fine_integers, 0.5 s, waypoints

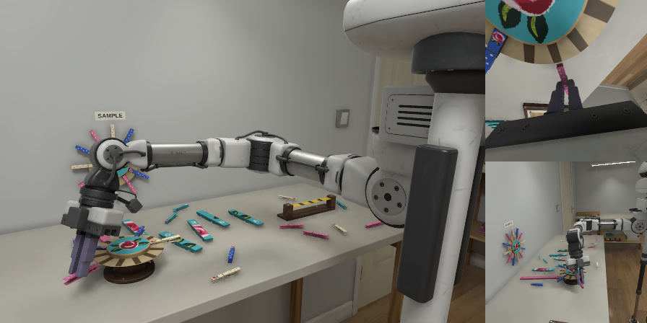R 590 470 64, -18 34 -92, -88 -47 0, 9. Base. Camera -64 541 398, 81 -54 -20, -55 -83 2
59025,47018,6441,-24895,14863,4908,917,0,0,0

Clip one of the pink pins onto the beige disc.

59612,45963,6437,-24906,14878,4893,3,5,-8,0
